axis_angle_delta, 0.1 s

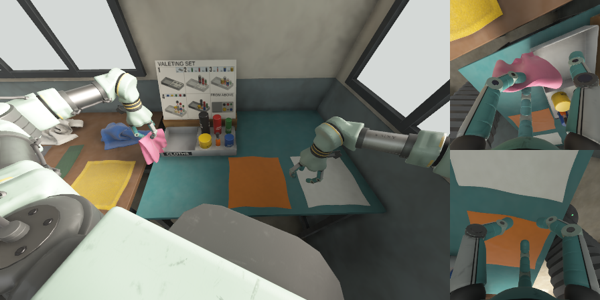R 514 -143 110, 0 0 -100, -100 -3 0, 46, tips 0 -31 147, 27 15 147, -27 15 146. L 412 520 180, -1 0 -100, 86 52 -1, 52, tips 0 85 146, 9 -2 145, -8 -2 145. Base. Head 22 50. Camera 98 31 653, 59 24 -77, 38 -93 0

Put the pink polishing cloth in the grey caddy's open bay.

right position: 0.0 0.0 0.0; thumb: 0.0 -0.1 0.0; index: 0.0 0.0 0.0; middle: 0.0 0.0 0.0
left position: 1.2 3.0 -0.1; rotation: 0.04 -0.13 0.99 3.1; gripper: 3.7; index: -0.7 0.1 -0.4; middle: 0.7 0.1 -0.4
